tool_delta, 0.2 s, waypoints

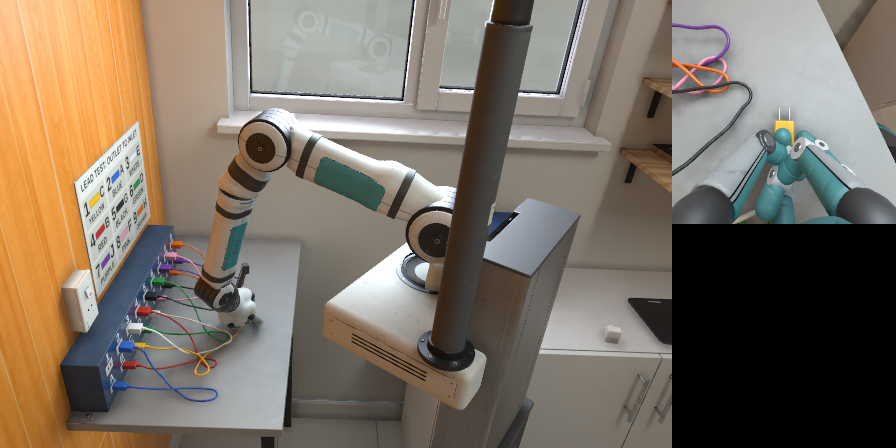R -191 925 1155, 19 77 61, 38 52 -77, 22, tips 0 23 109, -23 9 81, 14 19 146, 4 -8 128, -23 -7 146. Base. Camera 944, 3 48 88, 100 -5 0

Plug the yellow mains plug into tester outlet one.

R500500500500500500505t500505491i503498513m497496500r505496494l505501500 B500500500
